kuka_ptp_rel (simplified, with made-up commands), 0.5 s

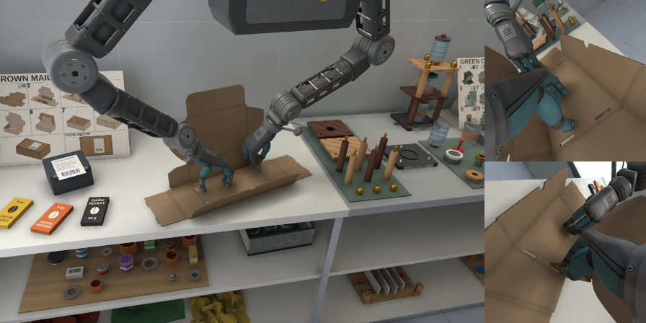R joints 17 35 -104 107 -10 -46 9, 110 -27 49, 27 -17 -95, -6 98 -20, 0, tips 14 39 124, 18 52 124, 5 52 124, -12 52 120. L joints -8 52 -75 102 32 -15 -34, 63 136 17, -1 -1 -100, -5 100 -1, 60, tips 14 -9 124, 21 -85 125, 4 -83 125, -12 -85 122. Torso joints 608. Base. Camera -872 456 762, 77 -33 -55, -37 -93 5

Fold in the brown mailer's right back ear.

R: PTP_REL {A1 8.93, A2 5.86, A3 -0.15, A4 -0.31, A5 11.17, A6 8.45, A7 -6.27}
R: SET_index({index_x -0.2, index_y -0.3, index_z -0.2})
L: PTP_REL {A1 8.70, A2 -6.82, A3 -0.91, A4 -3.00, A5 5.68, A6 -6.91, A7 -0.52}
L: GRIP(58.7)
